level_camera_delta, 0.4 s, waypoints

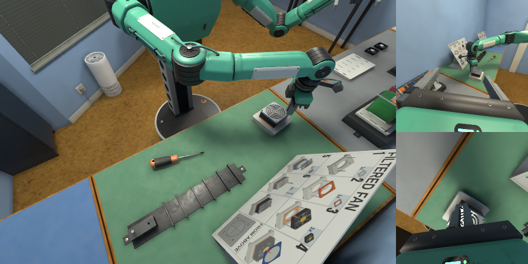R 337 551 466, 0 100 0, -17 0 -98, 7. L 558 306 751, -43 18 -88, -85 23 47, 110. Base. Camera 630, -3 83 56, 100 4 0

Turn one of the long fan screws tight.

R500500500501614501493 L500500500500500500500 B500500500
